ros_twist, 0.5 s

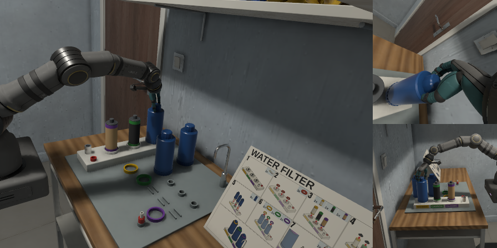R 661 92 221, 17 -5 -98, 66 74 8, 51, tips 13 7 105, 20 70 106, 5 70 105. Base. Camera 66 -805 608, 61 69 -39, 78 -62 12

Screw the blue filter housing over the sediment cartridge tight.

twist: {linear: {x: 0.001, y: 0.001, z: -0.001}, angular: {x: -0.01, y: 0.00, z: 0.01}}
gripper: {position: 0.028}
thumb: {thumb_x: 0.002, thumb_y: 0.048, thumb_z: -0.006}
index: {index_x: -0.001, index_y: -0.024, index_z: -0.005}
middle: {middle_x: 0.000, middle_y: -0.022, middle_z: -0.006}
cmd_vel: {linear: {x: 0.000, y: 0.000}, angular: {z: 0.000}}
